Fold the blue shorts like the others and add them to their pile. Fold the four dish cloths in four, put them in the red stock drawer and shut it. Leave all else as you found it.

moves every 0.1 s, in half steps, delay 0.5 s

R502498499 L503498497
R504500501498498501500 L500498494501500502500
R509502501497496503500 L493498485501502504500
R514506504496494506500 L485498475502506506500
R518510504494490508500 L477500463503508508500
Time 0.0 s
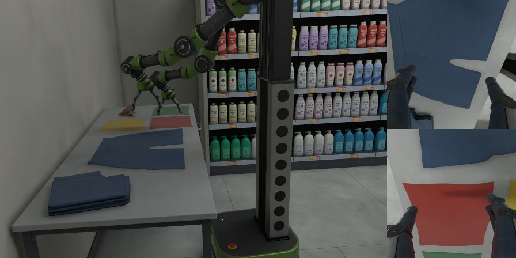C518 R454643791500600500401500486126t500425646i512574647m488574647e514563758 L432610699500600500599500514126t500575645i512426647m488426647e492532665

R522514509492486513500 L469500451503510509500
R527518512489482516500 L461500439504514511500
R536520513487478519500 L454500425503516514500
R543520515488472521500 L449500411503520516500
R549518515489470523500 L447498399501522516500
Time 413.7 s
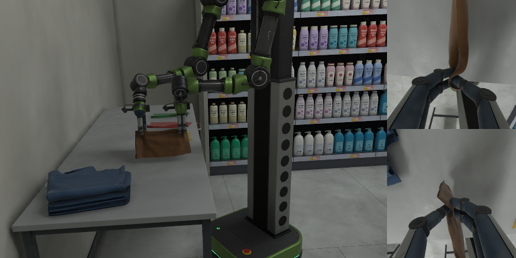C518 R433627636500600501494499600000t500494645i512505646m488504646e500560705 L481627639500600500494500600000t500508644i512495646m488496646e568565630

hold
hold
hold
hold
R501504504 L504504505
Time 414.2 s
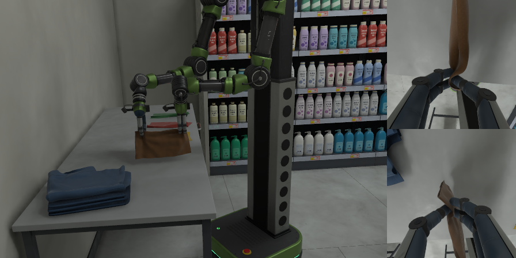C518 R433627635500600500494500600000t500494645i512505646m488504646e500560705 L481627638500600500494500600000t500508644i512495646m488496646e568565630

R501510508 L506510511
R501518516 L508518518
R501524523 L510524524
R502530531497498499500 L511530532
R503534541496498499500 L510534543496498501500
R503536554491500499500 L508538556492498501500
R501538565487500500500 L506538568487500500500
R501538573485500499500 L504540575485500501500
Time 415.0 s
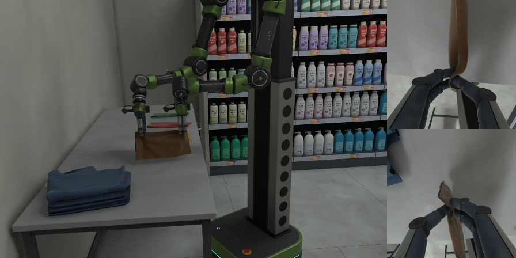C518 R433629637500600500494500600000t500494645i512505646m488504646e500560706 L481629640500600500494501600000t500508644i512495646m488496646e568566631

R503538577485500499500 L501538578485500501500
R503540577483500499500 L501540578485500499500
R502542575483500499500 L501542573483500499500
R501548571480500498500 L500548570481500500500
R499550568478500499500 L499550568478500499500
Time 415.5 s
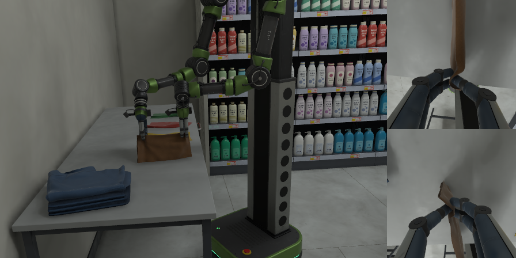C518 R433637646501600495493505600000t500494645i512505646m488504646e504563712 L483637650501600495493505600000t500508644i512495646m488496646e569566633

R499554566477500499500 L501554565477500499500
R498556564475500500500 L500554563477500499500
R498556558477500499500 L499554559477500499500
R500550551478500499500 L498550551479500501500
R499544540483502499500 L499544542483502499500
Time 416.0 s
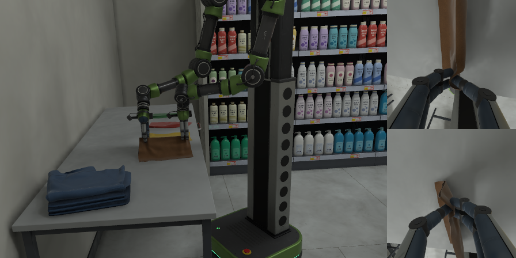C518 R433646662502598483493518598000t500494645i512505646m488504646e506564718 L482646665502598482493518598000t500508644i512495646m488496646e563564639

R501536534485500499500 L501538534485502501500
R500528525489500499500 L502528525489500499500
R500520519492500501500 L502522518492500501500
hold
R504504505
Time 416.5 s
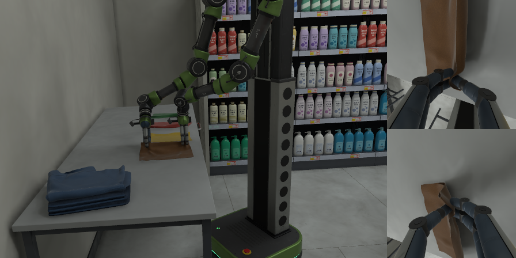C518 R432657673503594466493534594000t500494645i512505646m488504646e499562722 L481657677503594466493534594000t500508644i512495646m488496646e550559649

hold
hold
hold
hold
hold
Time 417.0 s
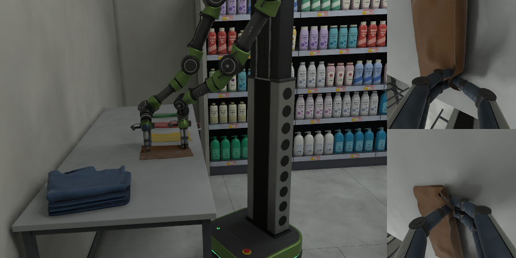C518 R431663678503591460494540591000t500494645i512505646m488504646e492560723 L481662681503591459494541591000t500508644i512495646m488496646e543554655

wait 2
Rt500526484i500480489m500481489 Lt500476487i500521489m500518490
R504498499498500501500t500515492i500489494m500490494 Lt500487494i500510495m500508495
Rt500498499i500503499m500505499 L504498501t500502500i500496499m500495500
R503496501t500496500i500504500m500506500 L503498503498500501500t500505502i500493500m500493501
R501494504t500487500i500511500m500513500 Lt500511502i500488500m500488501
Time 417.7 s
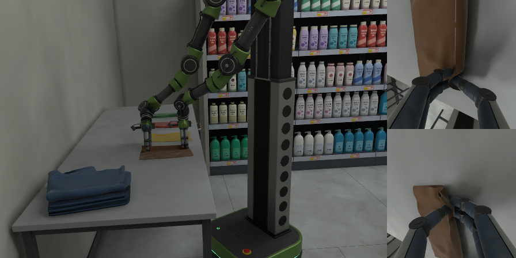C518 R431663678503592460494540591000t500494645i512505646m488504646e492560723 L481663681503591459494541591000t500508644i512495646m488496646e543554655

R502494506497500499500t500491501i500507501m500508501 L502496506t500509502i500492501m500492501
R503494508t500490501i500510501m500510501 L502494506t500509500i500492500m500491500
R503494508t500496500i500505500m500504500 L503494508t500503500i500497500m500496500
R503494508t500494500i500507500m500506500 L500494506497500499500t500505500i500494500m500494500
R502494506t500497500i500504500m500503500 L501494508m500496500
R502494506498500501500t500494500i500506500m500506500 L501494508t500506500i500494500m500494500
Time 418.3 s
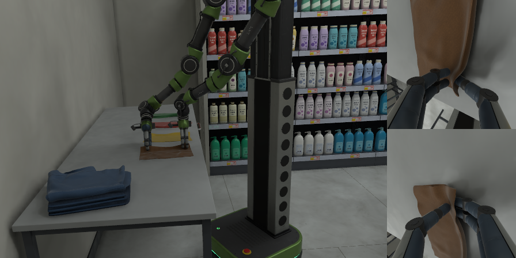C518 R431662678503591459494541591011t500485645i512513646m488514646e492560723 L481662682503591459494541591013t500516646i512486646m488486647e543553656

R503494508 L503494508t500503500i500497500m500497500
R503494508t500494500i500506500m500506500 L504494505t500505500i500494500m500495500
R503494508i500504500 L504494505498500501500i500496500
R502494506t500495500i500505500m500505500 L504494505t500506500i500494500m500494500
R502494506498500501500i500504500m500504500 L503494508t500503500i500497500m500497500
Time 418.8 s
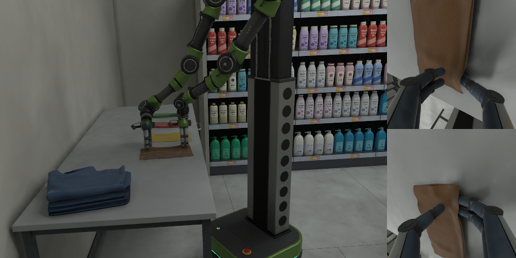C518 R431662680503591458494542590026t500478645i512521647m488521647e492560724 L481662683503591458494542590026t500522646i512479646m488479647e541552657

R503494508t500495500i500505500m500506500 L501494508t500506500i500494500m500494500
R503494508i500504500m500504500 L501494508
R502494512 L501494510
R503496514 L503496514
R502494518 L502494518
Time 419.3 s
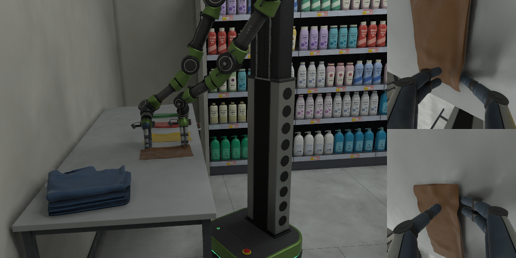C518 R431661681503590457494543590040t500471645i512528647m488528647e493560725 L481661685503590457494543590040t500529646i512472647m488472647e541552658

R503492522 L501492523
R501488527 L502490525
R501486527 L501486527
R500488519 L503488520
hold
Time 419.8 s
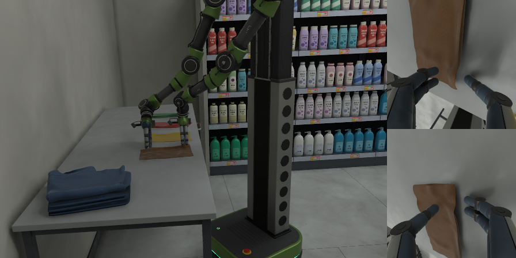C518 R431660684503590456494544590047t500467645i512532647m488532647e494560726 L481660687503590457494543590048t500533646i512468647m488468647e540550660

R503496503
hold
hold
hold
L502498499
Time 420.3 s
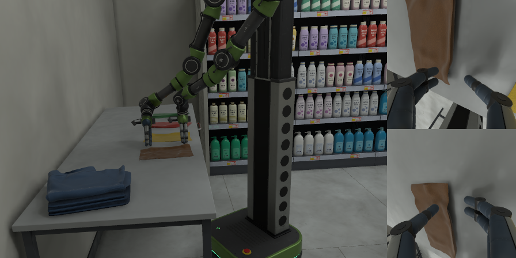C518 R431658688503590456494544590047t500467645i512532647m488532647e495561727 L480658692503590457494543590048t500533646i512468647m488468647e538548663

Lt500499500i500501500m500501500
R503492501504500499500 L503494501503500501500
R501486502506500500500m500499500 L501488502506500500500i500501500
R501478504513500500500t500504499i500497499m500496499 L501480504511500501500t500496499i500503499m500503499
R502472506517500501500t500503500i500497500m500497500 L501470504517500501500t500497500i500503500m500503500
R502462506524500503500t500505499i500496499m500496499 L504460505522500503500t500494498i500504499m500505499
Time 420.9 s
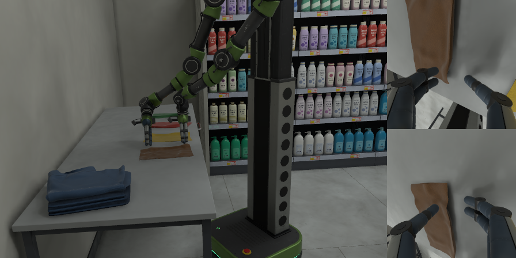C518 R431658689503590456494544590047t500467645i512532647m488532647e496561727 L480658692503590457494543590048t500533646i512468647m488468647e538548663

R504454505527500504500t500512497i500490498m500490498 L505452503526500502500t500499500i500502500m500501500
R504446501528500503500t500503500i500498500m500497500 L506448500528500501500
R505442496526500502500t500498501i500501501m500502501 L508444497528500501500i500500501
R506440492526500502500 L512444492526500502500
R508440487523500501500 L517442488524500503500
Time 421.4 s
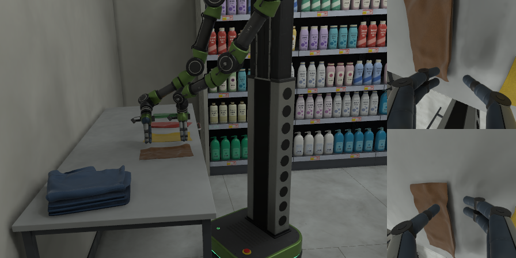C518 R431654690503594465494535593041t500470645i512529646m488529646e502563726 L480654693503593465494535593041t500529645i512471646m488471646e545554657

R511440482524500503500 L523440482523500501500
R513440477522500501500 L528440478523500501500
R515442474522500501500t500499500 L530444475522500501500
R515450476517500501500 L528450476517500501500
R512460479515500501500 L523460480513500502500
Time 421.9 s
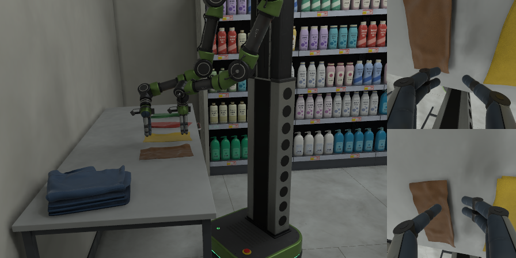C518 R431643690501599483493517598039t500472645i512528646m488528647e511566725 L481643693501599483493517598040t500529645i512472647m488472646e556561648

R509470482511500501500 L518470484511500501500
R507480489 L513482489
hold
L503496497
hold
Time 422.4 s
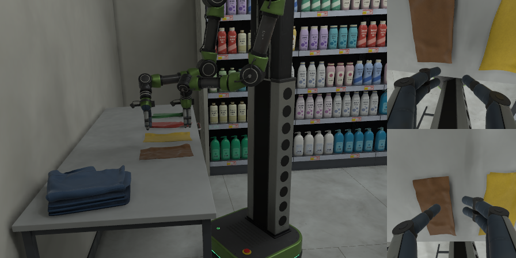C518 R434633685501600497493503600040t500471645i512528647m488528647e516566724 L486632689500600497493503600040t500529645i512472647m488472646e567565640

hold
hold
hold
B498497496
B495491489
B491484480
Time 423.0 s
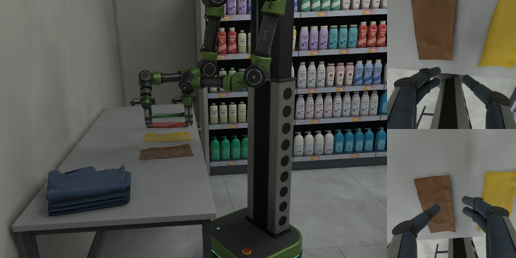C518 R434630684501600500493500600040t500471645i512528647m488528647e516566723 L487630688500600500493500600040t500529645i512472647m488472646e569565639

B487477472
B482471464
B479466457
B476461451
B473456445
B470452439
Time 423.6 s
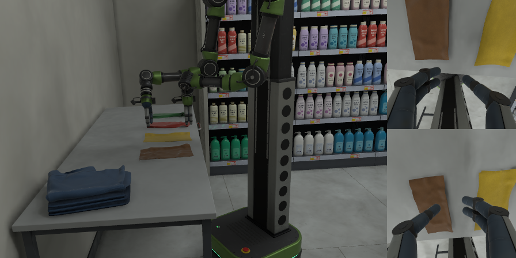C518 R434630694501600501497499600040t500471645i512528647m488528647e518566734 L488630696500600501498499600040t500529645i512472647m488472646e566566647

B467449434
R503498501 B465446430
B463444427
B461442424
B460441423
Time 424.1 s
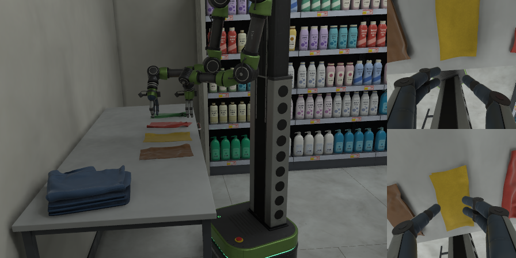C518 R438630745501600500515500599040t500471645i512528647m488528647e529566770 L491630737500600500516500599040t500529645i512472647m488472646e559565675

B461440422
B461441423
B461441424
B463443426
B465445429
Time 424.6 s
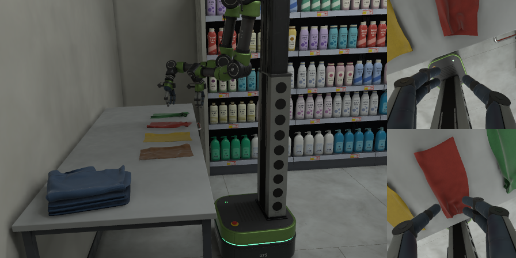C518 R462630816501600500542500591040t500471645i512528647m488528647e557566816 L511630794500600500542500591040t500529645i512472647m488472646e560566716

B466448433
B468451437
B472456443
B475460449
B479465455
